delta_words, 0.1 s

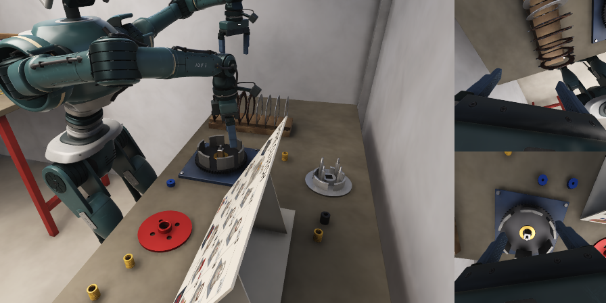R 0 417 779, 9 100 -2, 10 -2 -99, 98. L 21 270 1177, 0 100 0, -76 0 -66, 110. Base. Camera 531, -2 52 85, 100 3 0

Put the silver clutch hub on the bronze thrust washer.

R right 44 up 27 near 16 cw 8 tipright 7 L right 0 B500500500
